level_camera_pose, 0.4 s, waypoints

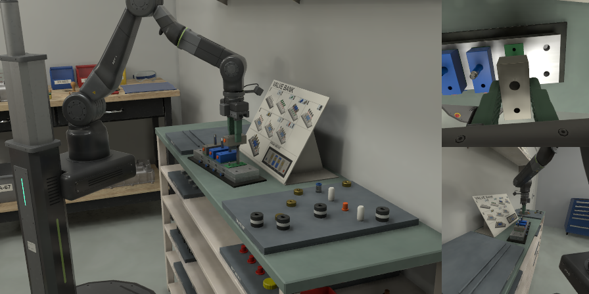R 33 415 1548, 0 100 0, 46 0 -89, 31. Base. Camera 548, -1 28 96, 100 3 0
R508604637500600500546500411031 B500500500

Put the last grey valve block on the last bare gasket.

R508609637500600500546500411001
